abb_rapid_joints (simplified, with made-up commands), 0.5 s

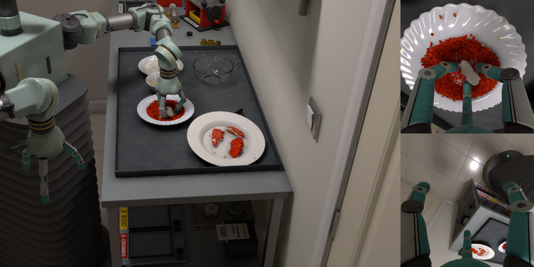R joints 114 61 -94 112 -117 127 68, 417 -320 229, 0 0 -100, -50 86 0, 142, tips 0 -82 147, 71 41 147, -71 41 147. L joints 70 71 -77 125 -133 108 55, 371 350 26, 0 0 -100, 80 60 0, 42, tips 0 29 147, 25 -14 147, -25 -15 147. Torso joints 374. Base. Camera 1189 -1067 1108, -35 73 -59, 89 46 3
T_ROB_R: MoveAbsJ [114.5,60.6,-93.6,112.3,-117.0,127.0,67.8], v10, fine, tool0;
T_ROB_R: g_MoveTo 142.1;
T_ROB_R: Set_thumb [0.0,-82.1,146.6];
T_ROB_R: Set_index [70.7,40.8,146.7];
T_ROB_R: Set_middle [-70.7,40.8,146.7];
T_ROB_L: MoveAbsJ [70.1,71.4,-77.2,125.2,-133.1,107.5,55.4], v10, fine, tool0;
T_ROB_L: g_MoveTo 42.2;
T_ROB_L: Set_thumb [0.0,29.5,146.6];
T_ROB_L: Set_index [25.0,-14.3,146.6];
T_ROB_L: Set_middle [-25.1,-14.6,146.7];
Set_torso [373.8];
Set_base [0.0,0.0,0.0];

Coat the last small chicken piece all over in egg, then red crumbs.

T_ROB_R: Set_thumb [0.0,-82.6,146.6];
T_ROB_L: MoveAbsJ [76.9,68.6,-75.5,126.1,-131.5,116.2,54.5], v100, fine, tool0;
T_ROB_L: g_MoveTo 42.8;
T_ROB_L: Set_thumb [0.0,28.9,146.6];
T_ROB_L: Set_index [24.9,-14.6,146.7];
T_ROB_L: Set_middle [-25.1,-14.2,146.6];
Set_base [0.0,-0.2,0.0];
